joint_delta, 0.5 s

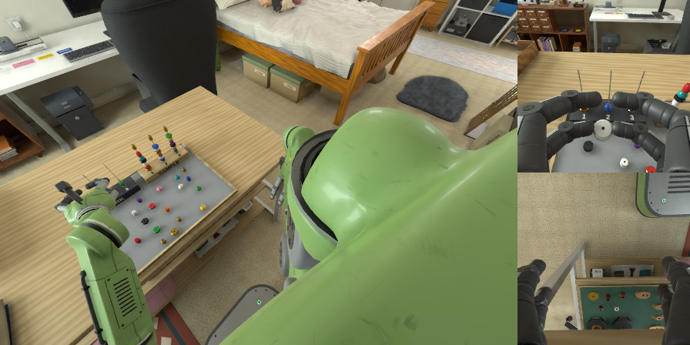R joints 51 -33 66 80 118 150 -22, 286 -449 -5, 0 0 -100, 1 100 0, 126, tips 18 -74 147, 18 74 147, -18 74 147, -18 -74 147. L joints -26 -20 56 87 134 73 -87, 622 45 180, 91 -1 -41, -1 -100 0, 9, tips 18 15 129, 18 -10 128, -18 -17 130, -18 17 130. Torso joints 635. Base. Camera 81 -55 672, 40 -44 -81, -74 -68 0

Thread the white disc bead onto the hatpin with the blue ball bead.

R501499501500500500499500 L528670463348535465496499t500500500i500500500m500505498r500495498 B500500500
